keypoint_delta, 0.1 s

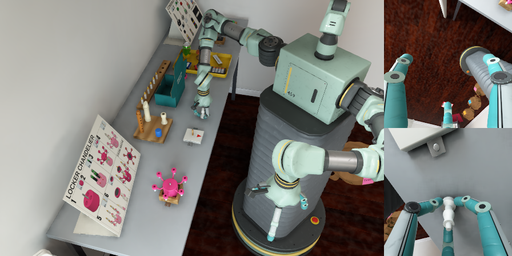R 31 1217 1258, 0 100 0, -43 0 90, 24, tips 0 -20 146, 19 11 146, -16 10 146. L 218 834 468, 0 100 0, -64 0 77, 142, tips 0 82 147, 71 -41 147, -71 -41 147. Base. Camera 1236, -2 72 69, 100 2 0

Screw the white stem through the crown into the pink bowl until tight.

R500489500493499512505499486t500507497i490495496m510494495 L500500500 B500500500
